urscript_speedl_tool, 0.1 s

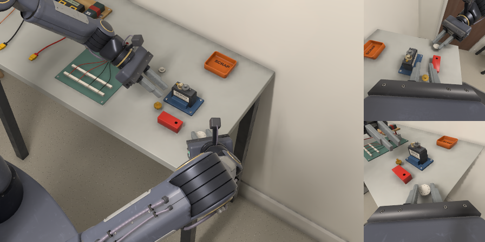R 84 1149 802, -18 55 82, 98 0 21, 30. L -30 1095 916, 75 58 -33, -41 0 -91, 20. Camera 1174, 2 80 59, 100 -3 0

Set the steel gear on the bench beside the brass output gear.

speedl(in_tool([0.000, 0.000, 0.000, 0.00, 0.00, 0.00]), a=5) # right
rq_move(254) # right
speedl(in_tool([0.113, -0.148, 0.121, 0.00, 0.00, 0.00]), a=5) # left
rq_move(208) # left
